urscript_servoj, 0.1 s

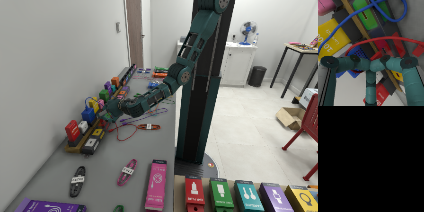R joints 39 23 51 -82 -74 -32, 367 -466 72, 12 -78 -62, 80 44 -40, 0, tips 0 -9 137, 5 3 135, -8 5 137. Torso joints 811. Base. Camera 958 8 580, -82 -23 -53, -28 96 1
servoj([0.6787, 0.3984, 0.8827, -1.4239, -1.2955, -0.5578])
rq_move(255)
set_thumb([0.000, -0.009, 0.137])
set_index([0.005, 0.003, 0.135])
set_middle([-0.008, 0.005, 0.137])
set_torso([0.811])
set_base([0.000, 0.000, 0.0000])

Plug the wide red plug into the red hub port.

servoj([0.6728, 0.4205, 0.8550, -1.4208, -1.3242, -0.5800])
set_thumb([0.000, 0.000, 0.130])
set_index([-0.005, -0.003, 0.127])
set_middle([0.004, -0.002, 0.127])
